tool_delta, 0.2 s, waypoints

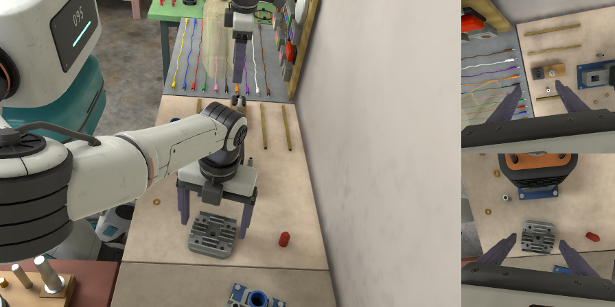R 15 596 394, 0 100 0, 97 0 -23, 108. L 60 505 840, 0 100 0, -2 0 -100, 86. Base. Camera 644, 6 70 71, 100 -8 0

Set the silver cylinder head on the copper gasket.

R500500531500500500500 L500500500 B500500500
